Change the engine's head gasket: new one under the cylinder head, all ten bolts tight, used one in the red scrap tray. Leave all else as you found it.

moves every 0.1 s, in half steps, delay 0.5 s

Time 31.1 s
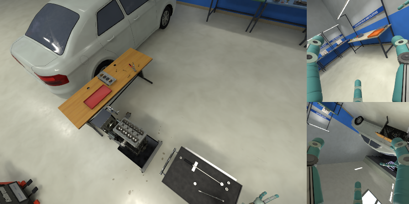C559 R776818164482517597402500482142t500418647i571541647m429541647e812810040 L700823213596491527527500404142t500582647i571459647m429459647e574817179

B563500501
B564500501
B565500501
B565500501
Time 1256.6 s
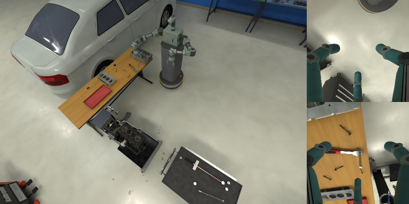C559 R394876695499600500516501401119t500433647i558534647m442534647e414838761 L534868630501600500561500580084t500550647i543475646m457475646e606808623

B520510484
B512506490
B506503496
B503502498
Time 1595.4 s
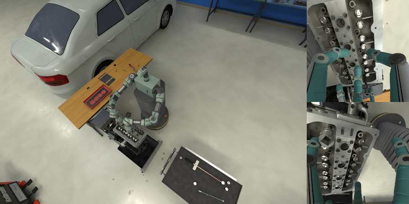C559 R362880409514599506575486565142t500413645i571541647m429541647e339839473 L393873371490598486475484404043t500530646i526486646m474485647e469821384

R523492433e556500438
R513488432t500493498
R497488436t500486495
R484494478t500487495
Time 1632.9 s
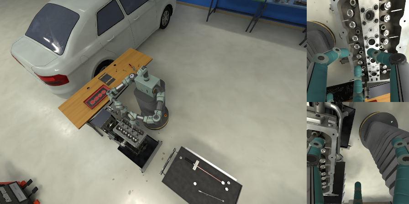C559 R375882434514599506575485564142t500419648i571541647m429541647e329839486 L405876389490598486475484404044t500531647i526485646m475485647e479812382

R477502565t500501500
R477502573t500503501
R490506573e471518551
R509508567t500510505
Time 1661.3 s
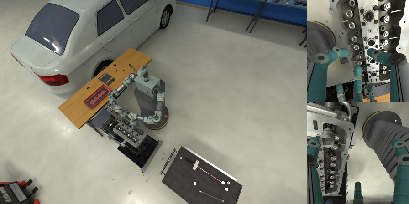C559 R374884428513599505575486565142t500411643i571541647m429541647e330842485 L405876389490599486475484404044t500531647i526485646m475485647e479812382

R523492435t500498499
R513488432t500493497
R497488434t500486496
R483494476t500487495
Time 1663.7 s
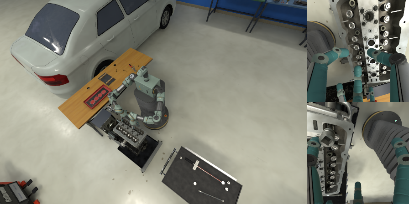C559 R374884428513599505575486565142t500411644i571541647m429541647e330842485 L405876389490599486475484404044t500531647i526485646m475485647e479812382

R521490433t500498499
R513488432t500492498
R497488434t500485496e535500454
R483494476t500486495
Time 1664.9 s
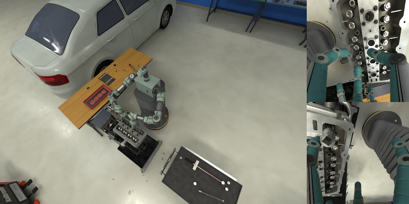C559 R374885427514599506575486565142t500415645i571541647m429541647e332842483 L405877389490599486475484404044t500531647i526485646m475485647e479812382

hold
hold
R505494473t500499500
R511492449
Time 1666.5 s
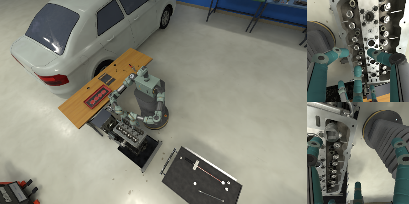C559 R375885425514599506575485565142t500416646i571541647m429541647e332842483 L405877388490599486478484404044t500531647i526485646m475485647e479812382

R520490440t500499500 L502498500514366519500
R521490433t500498499e540500442 L502498500514366521500
R513488430t500491496 L502498500512366521500
R497488434t500485494 L502498498514366521500
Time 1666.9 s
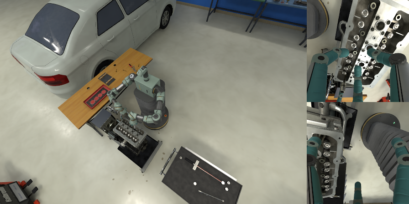C559 R373886435514599505575486565142t500416646i571541647m429541647e328843490 L405876389490598486535490407044t500531647i526485646m475485647e479808383

R483496476t500484494 L500498500514366519500
R481500528t500495498 L498496504514366519500
R477504565t500501501 L499496508512366519500
R475502573t500503501 L501494508512366521500
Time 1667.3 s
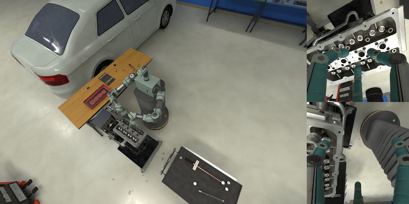C559 R377885430515599506576485564140t500430651i571541647m429541647e331843484 L405876390490598486592503461044t500531647i526485646m475485647e478802384

R489504571t500504502 L501496506512366521500
R507504572t500509504 L502496502514368521500
R512476559t500508503e479490530 L502498502514368521500
R500446540t500502501 L496498502514374519500
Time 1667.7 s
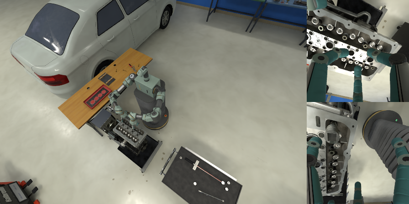C559 R375885425514599506575485565142t500415645i571541647m429541647e332842483 L405877388490599486586515549044t500531647i526485646m475485647e476794386

R467440528t500499500 L468500521509410513500
R432456527t500498499 L434502541
R407474530 L408504560500486502500
R399480531 L398504567
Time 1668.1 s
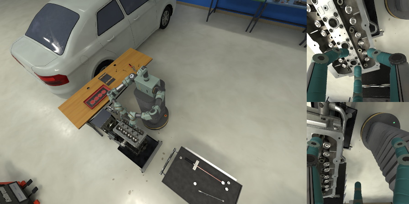C559 R373886436514599505575486565142t500417646i571541647m429541647e328843490 L405876389490598485533517593044t500531647i526485646m475485647e475790388

R398480529 L396504567
R402480528e479490552 L400502565
R402478528e483492548 L402504563
R410478525 L404504562
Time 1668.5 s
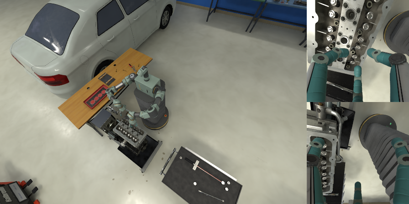C559 R367878442514599506575486565142t500418647i571541647m429541647e322836499 L398877393490598486474511596044t500531647i526485646m475485647e463785393

R438484519 L404504562
R469490509 L408502560
L438500543
L470498523
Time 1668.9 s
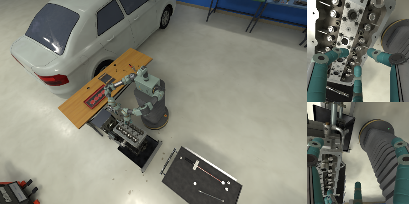C559 R349875447514599506575485565142t500418647i571541647m429541647e317834509 L380878404491598485473512596044t500531647i526485646m475485647e445787401

hold
hold
hold
hold
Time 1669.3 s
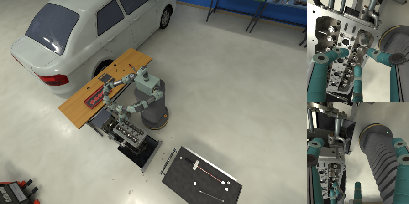C559 R338873450514599506575485565142t500418647i571541647m429541647e316833513 L363879415491598485473512596044t500531647i526485646m475485647e431792411

hold
L502498500
L504498498
hold
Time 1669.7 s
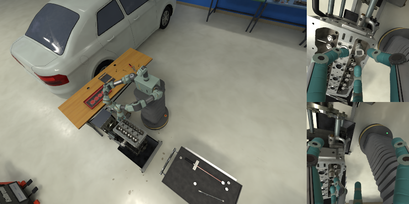C559 R338873450514599506575486565142t500418647i571541647m429541647e316832513 L361879416490598485473512596044t500531647i526485646m475485647e430792412

hold
hold
hold
L502510502
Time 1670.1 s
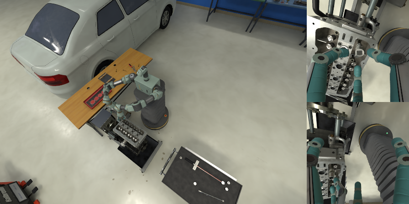C559 R338873450514599506575486565142t500418647i571541647m429541647e316832513 L361879416490598485473512596044t500531647i526485646m475485647e430792412

L502522502
L502532502
L502532502
L500532500
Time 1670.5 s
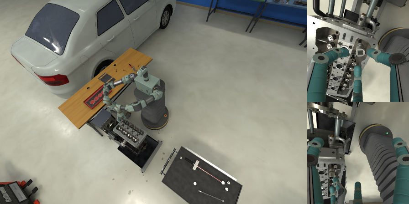C559 R338873450514599506575486565142t500418647i571541647m429541647e316832513 L361879416490598485473512596044t500531647i526485646m475485647e430792411

L502532502
L502522502
hold
hold
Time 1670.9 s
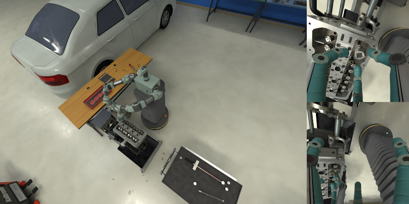C559 R338873450514599506575486565142t500418647i571541647m429541647e316832513 L361883416490598485473512596044t500531647i526485646m475485647e429794411

hold
hold
hold
Lt500492500i493504500m508504500
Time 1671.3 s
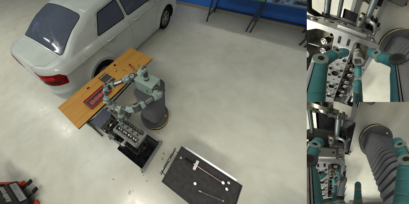C559 R338873450514599506575486565142t500418647i571541647m429541647e316832513 L360888416490598485473512596044t500531647i526485646m475485647e428798411

L504498500t500488500i490506500m511506500
Lt500488500i490506500m510506500
Lt500495498i494503498m506504497
Lt500486493i482510490m519511489
Lt500482490i479512486m521512486
Lt500483492i479512487
Lt500480490i476514484m523513485
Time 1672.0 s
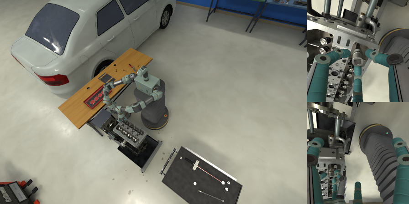C559 R338873450514599506575486565142t500418647i571541647m429541647e316832513 L360888416490598485473512596027t500522647i519489647m482489647e428798411

Li475514484m523514484
hold
Lt500481490i476514484m522513485
hold
Lt500482491i477513485m521513486
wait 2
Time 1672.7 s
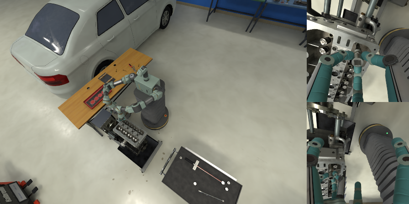C559 R338873450514599506575486565142t500418647i571541647m429541647e316832513 L360889416490598485473512596017t500517645i515492645m487492645e428798411

L506494501
Lt500483491i478512486m520512487
hold
Lt500480489i475514483m523513484
Lt500478487i472515480m526515481
Lt500476485i470517477m528517478
L502498500m528517479
L500498500500508498500i469517476m528517478
L500498502495544494500t500475485m529517478
L500496502493586489500t500480489i474515482m523514484
L502496502488616483500t500483491i477514485m521511486
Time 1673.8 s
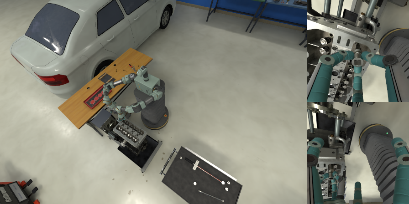C559 R338873450514599506575486565142t500418647i571541647m429541647e316832513 L360888416490598485473511596017t500517645i515492645m487492645e428798411

L504496500486628481500t500481490i476518482m525510484
L504496500486630481500t500478488i474520479m528510481
L504498500486630481500t500476486i472522476m531511478
L502498502488630481500
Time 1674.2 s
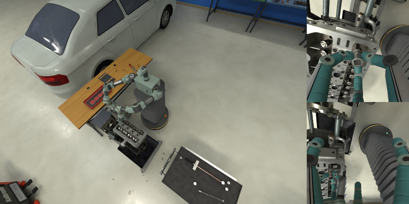C559 R338873450514599506575486565142t500418647i571541647m429541647e316832513 L360888416490598486486513598016t500516645i515490645m487494644e428799411

Rm497497499 L503498508486632483500t500477487i472522477m530510480
Rm498499499 L504496504484632482500t500478487i473522478
Rm499499500 L504496504484632482500i474522478m529509480
L504496502486632481500
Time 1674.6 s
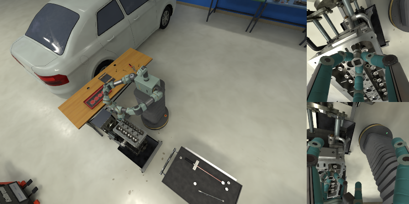C559 R339873450514599506574485565142t500418647i571541647m430545647e316832513 L360888415490598486558517580016t500516645i514489645m486496644e430805407

L504498502486630481500t500480488i475522479m529509481
L506498501486630481500i475523479
L506498501486630481500m529508481
L506498501486630481500t500480489
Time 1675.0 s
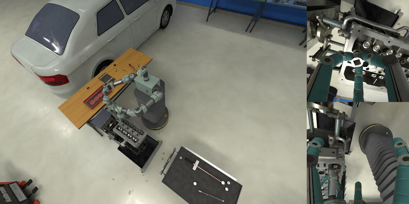C559 R338873450514599506575486565142t500418647i571541647m429542646e316833513 L360888416490599486598512514016t500516645i514489645m487495645e431811405

L506498501486630481500i476523479
L508498501486630481500
L508498499486630479500
L508498499486630479500m529507482
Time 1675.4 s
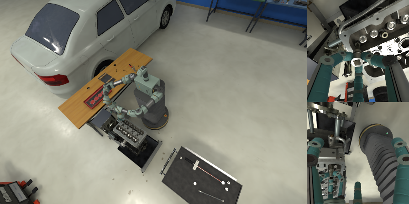C559 R338873450514599506575486565142t500418647i571541647m429541647e316832513 L359888416490598485574498432016t500516645i514489645m487494645e432818403

L508498499486630479500
L508496497486630481500
L508496497486630481500
L508496495486630481500
